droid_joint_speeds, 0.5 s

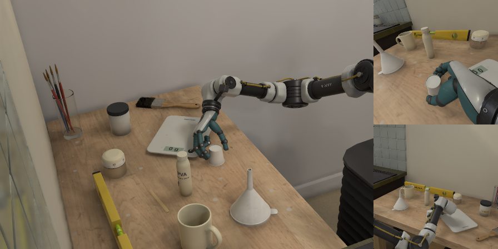R joints 28 56 96 98 -74 15, 518 -340 39, -12 70 -71, 98 18 0, 60, tips 15 9 124, 23 84 125, 6 84 125, -10 40 67, -22 39 59. Torso joints 251. Camera 1012 818 920, -28 -81 -52, -92 37 -8

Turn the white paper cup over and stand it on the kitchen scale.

[0.00, -0.01, 0.00, -0.01, 0.00, 0.00, 0.49, 0.000, 0.009, 0.000, 0.000, -0.009, 0.000, 0.000, -0.011, 0.000, 0.000, 0.000, 0.000, 0.000, 0.000, 0.000, 0.000]
